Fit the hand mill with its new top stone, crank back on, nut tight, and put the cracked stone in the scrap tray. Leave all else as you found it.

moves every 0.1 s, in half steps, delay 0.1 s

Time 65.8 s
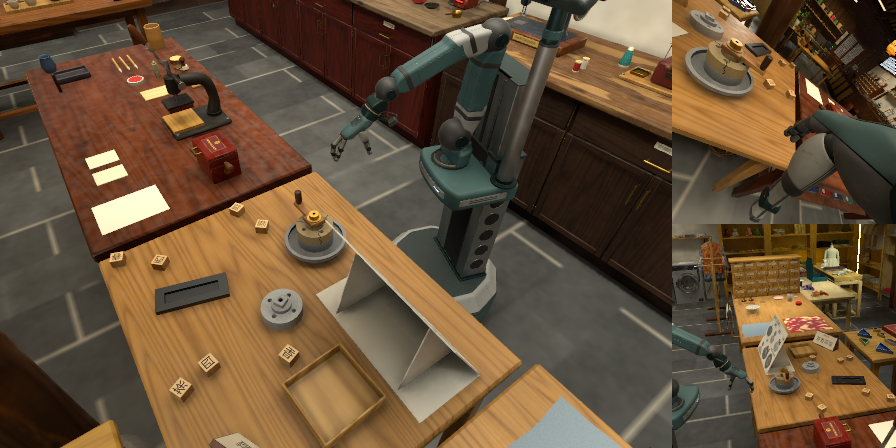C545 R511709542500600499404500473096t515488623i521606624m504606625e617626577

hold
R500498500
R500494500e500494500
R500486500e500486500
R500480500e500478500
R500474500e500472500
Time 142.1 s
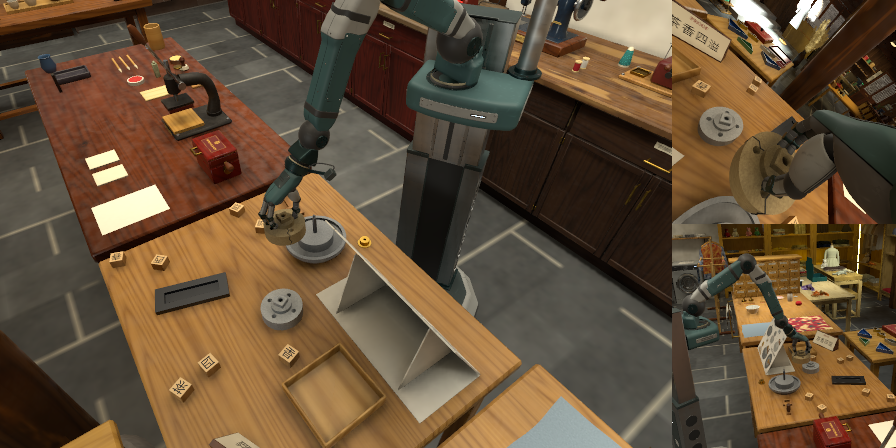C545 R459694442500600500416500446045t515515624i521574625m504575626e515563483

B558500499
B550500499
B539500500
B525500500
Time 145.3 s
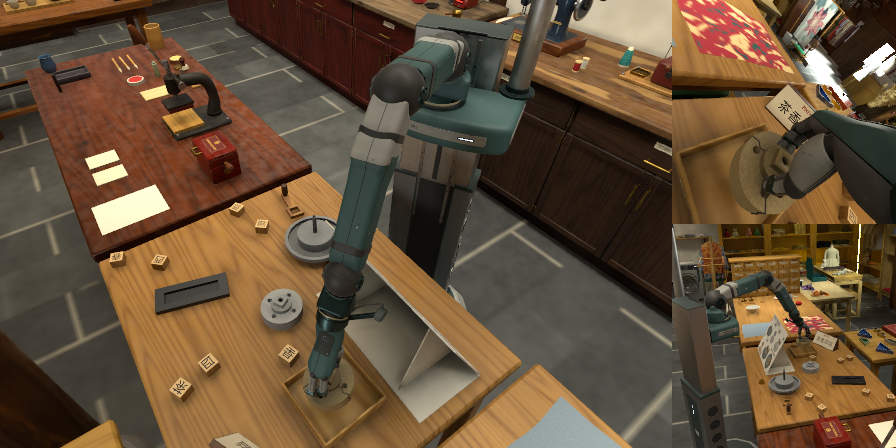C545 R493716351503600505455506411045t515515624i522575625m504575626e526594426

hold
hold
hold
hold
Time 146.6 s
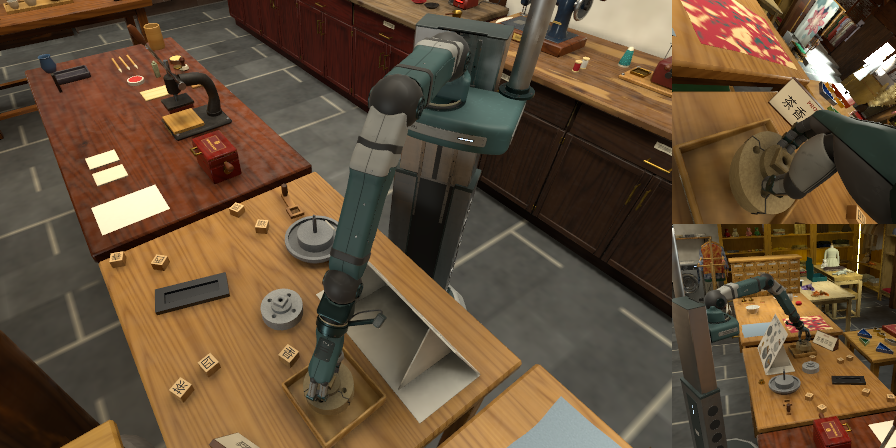C545 R493725351503600506455506411045t515515624i521575625m504575626e526601425

R500524503
R499514501
R500514500t501527494i500483496m501490496
R500508500t500509499i500494499m500497499
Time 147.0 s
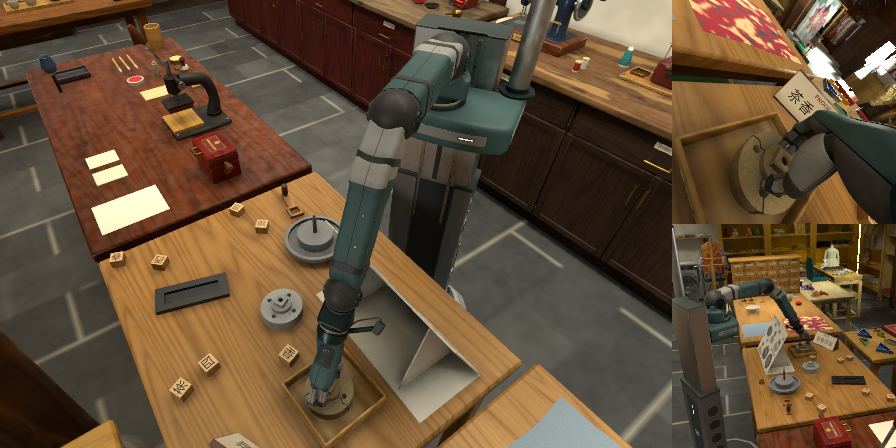C545 R492730351503600505455506411045t517514625i520574625m503574625e525606424

Rt500499500i500502500m500502501
Rt500498500i500504501m500504501
Rt500497499i500506500m500506500
Rt499489499i500517500m500516500
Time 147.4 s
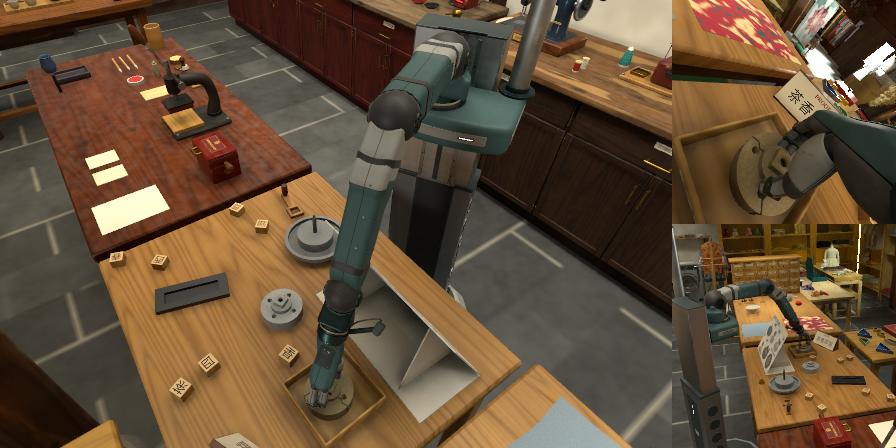C545 R493730351503600505455505411051t517510625i520576625m503577625e525606424

Rt498490499i500519499m501518499
Rt498495500i501517499m501516499
Rt499501500m501510499
Ri500497500
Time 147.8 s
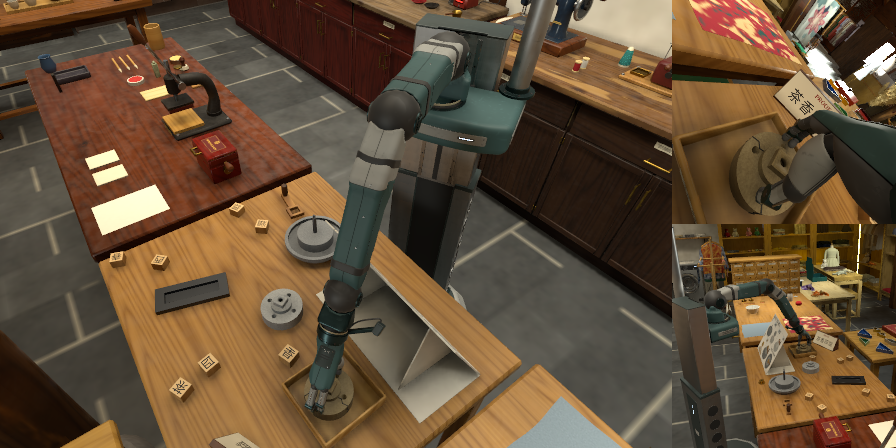C545 R493730351503600505455506411078t515502624i521597625m504594624e525606424

Ri500493501m500503501
Rm500501501
Rm500499501
Ri500498500m500498501
Ri500498500m500498501
R501498501m500497501
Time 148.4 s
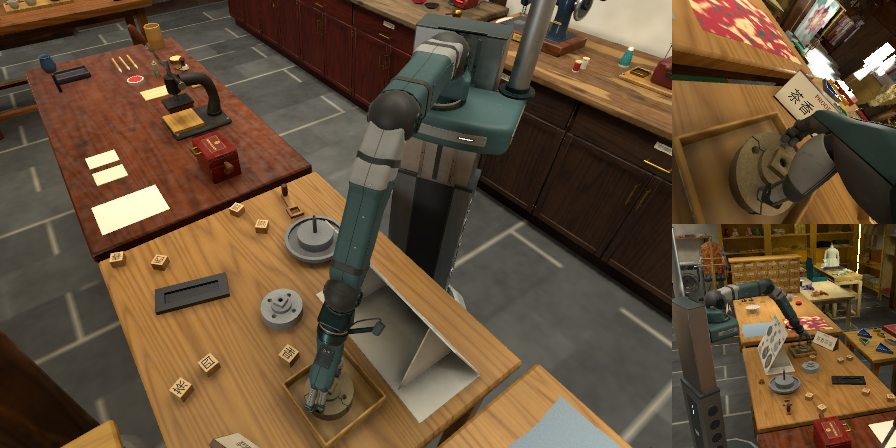C545 R492730351502600505455505411073t515504624i521590625m505594625e525606424

R501478501m500496501
R501452501
R500418500
R500396500i500501500m500499499
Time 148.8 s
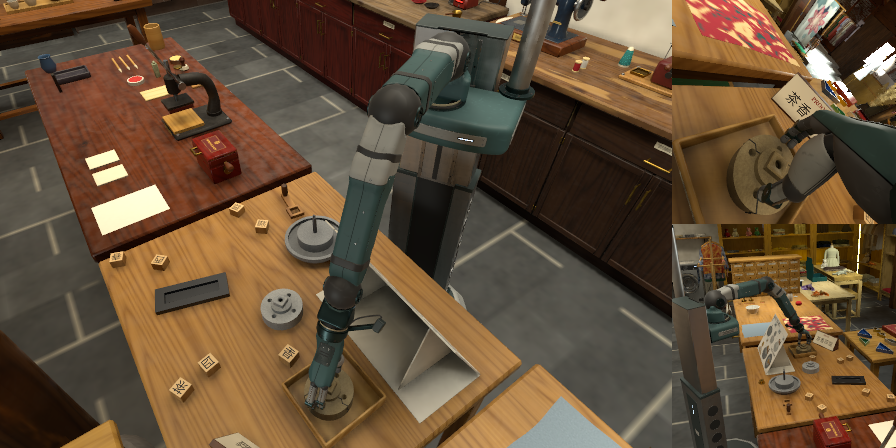C545 R493723351503600505455506411071t515504624i521589625m505590626e526598425

R499384499497500503500
R499382501493500505500
R497380503485500508500
R497382503475502512500
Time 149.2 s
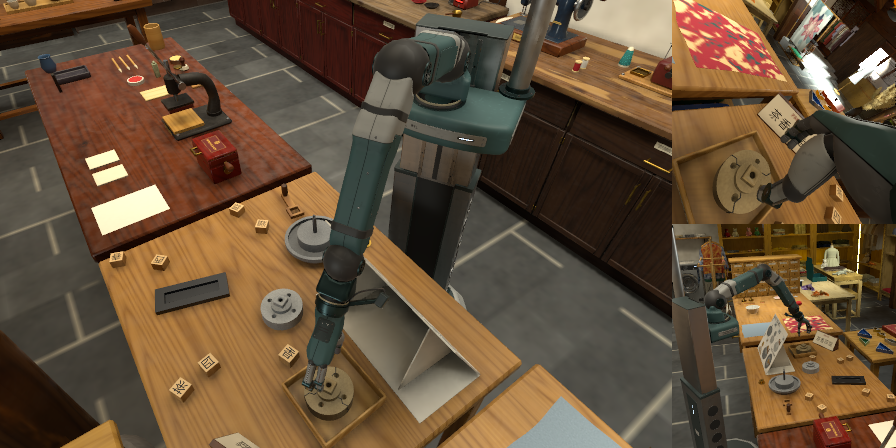C545 R492699351500600501455501411071t515504624i521589625m505589625e528577430

R494390503470502515500
R494398503468500517500
R494402503467500518500
R496406502465502517500
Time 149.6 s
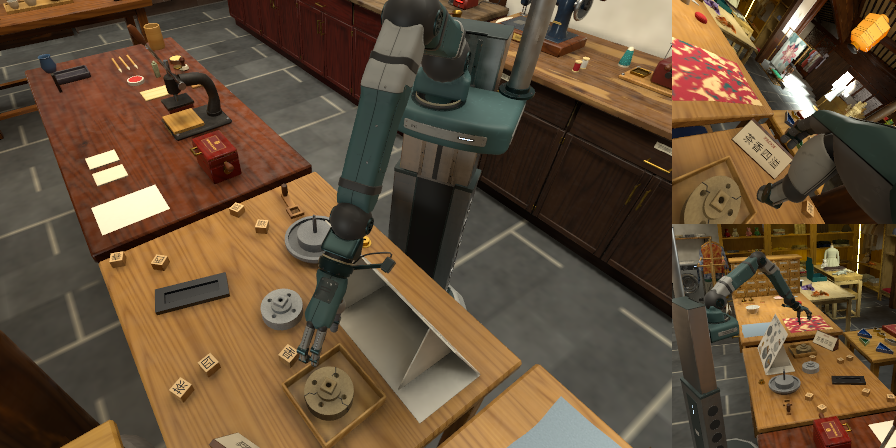C545 R491676351489597479456476414071t515504624i521590625m505589625e532562438

R496422502472502512500
R497444500481500509500
R499470499489500506500
hold
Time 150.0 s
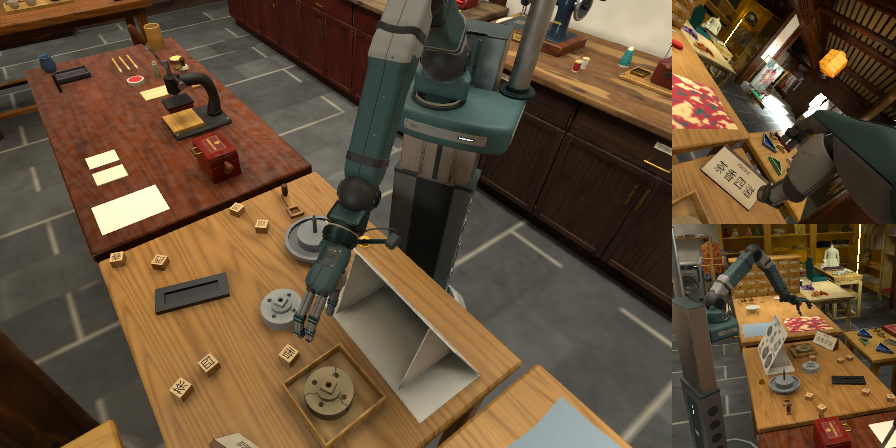C545 R490661351480590462458457420071t515504624i521590625m505589625e534555442

hold
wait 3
R499502499
hold
hold
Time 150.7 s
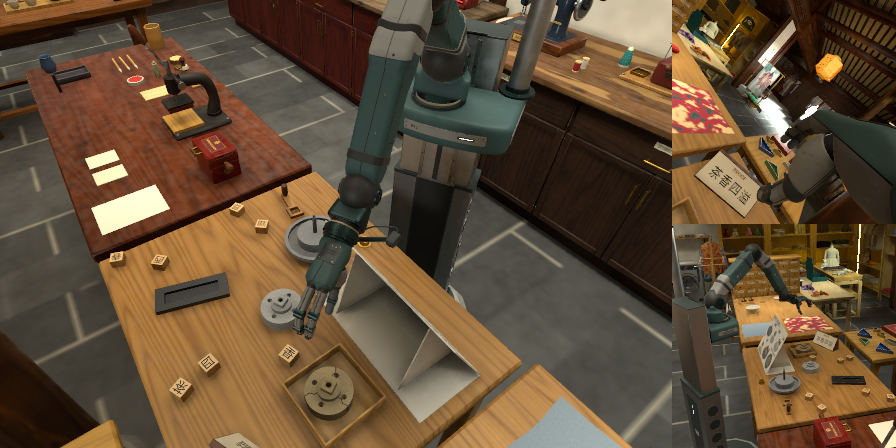C545 R490661350480590461458456420071t515504624i521590625m505589625e533556442

hold
B500500501
B500500507
B500500520
R503500500 B500500535
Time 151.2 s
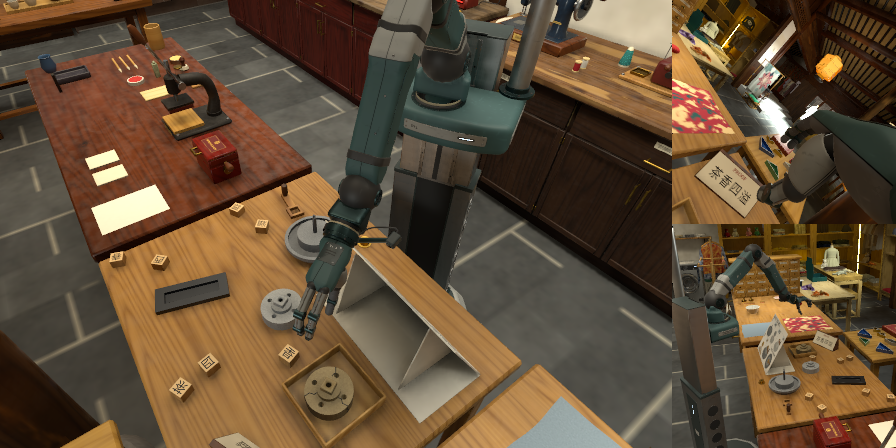C545 R491661349480590461459456420071t515504624i521590625m505589625e535556441

R504500499 B500500549
B500500560
R501500499 B500500569
B500500574
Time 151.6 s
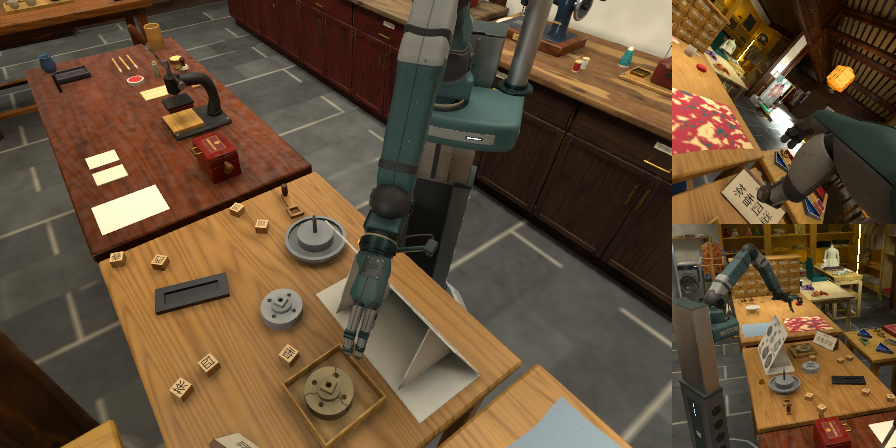C545 R517661339487590459472456415071t515504624i521590625m505589625e548556436

B500500577
B500500576
B500500572
B500500566
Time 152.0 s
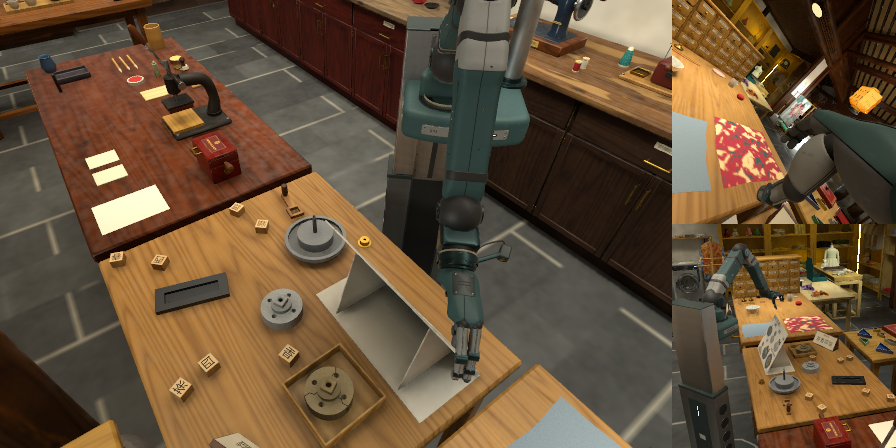C545 R557661332496590457491456410071t515504624i521590625m505589625e565556433

B500500556
B500500545
B500500531
R498500501 B500500517
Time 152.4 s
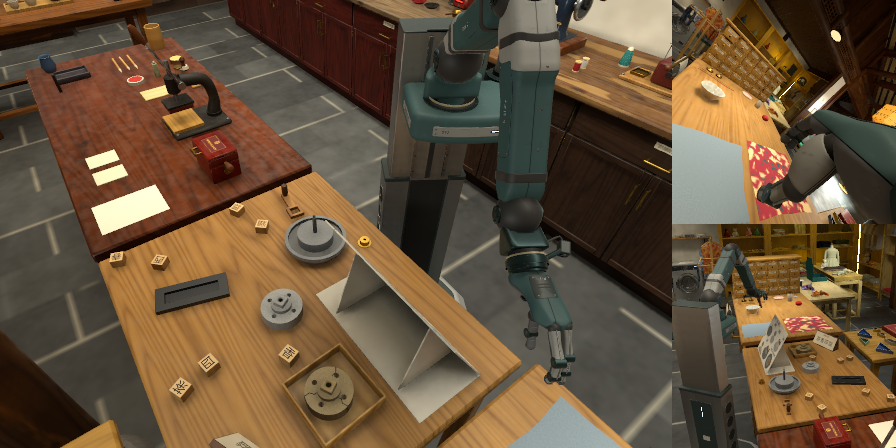C545 R585661332503590456505456410071t515504624i521590625m505589625e576556433

R496500499 B496500505
B486500499
R499498502 B472500499
B459500500
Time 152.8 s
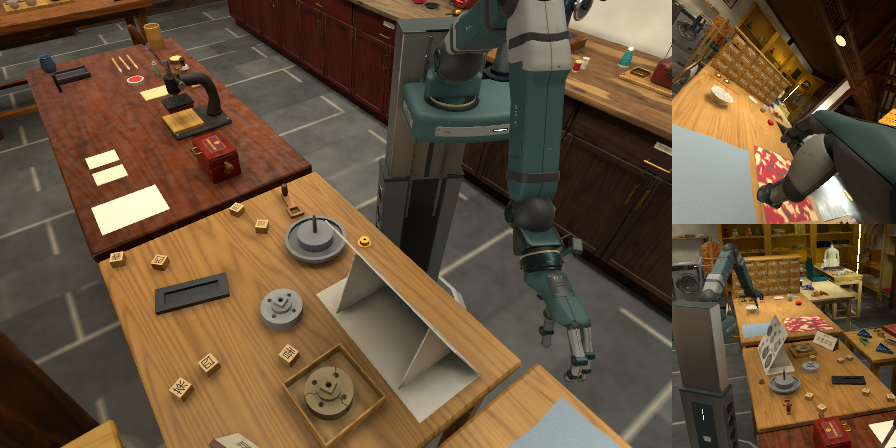C545 R587662335503590457506457410071t515504624i521590625m505589625e576556439

B448500500
B440500500
B436500500
B437500500
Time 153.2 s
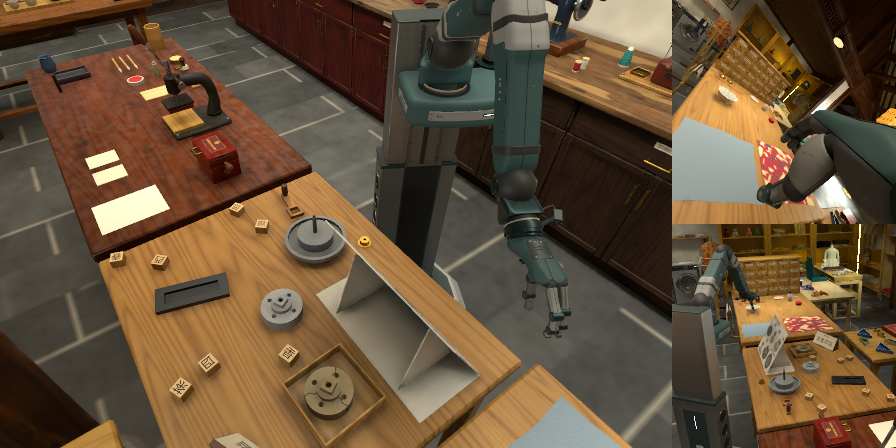C545 R586661358503590457506457410071t515504624i521590625m505589625e574556463

B440500500
B447500500
B457500500
B469500500
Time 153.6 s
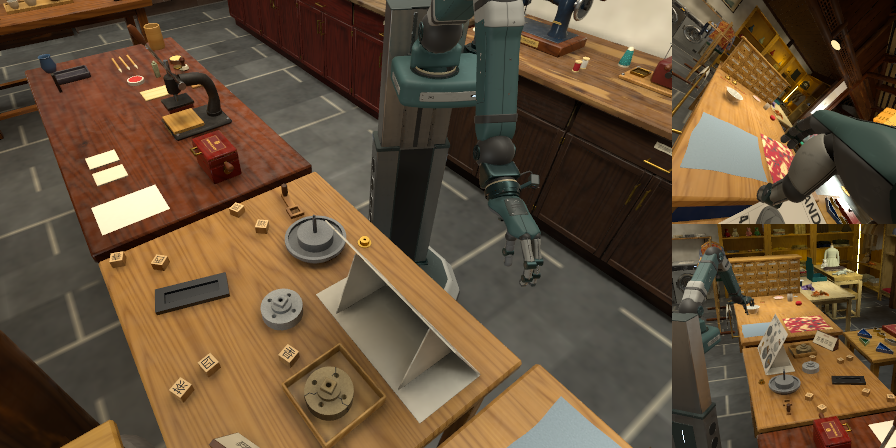C545 R584661382503590456506456410071t515504624i521590625m505589625e573556485

B483500500
B495500497
B501500489
B501500476
